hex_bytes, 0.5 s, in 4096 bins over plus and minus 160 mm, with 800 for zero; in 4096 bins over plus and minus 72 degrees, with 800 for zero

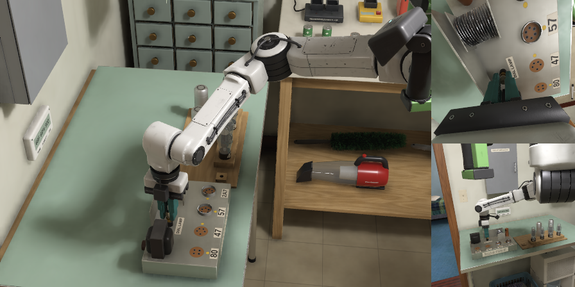R -130 1180 1244, 0 100 0, 95 0 -30, 14. Base. Camera 1270, -1 61 79, 100 1 0

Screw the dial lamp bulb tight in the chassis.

803803804800800E38E0F800800800
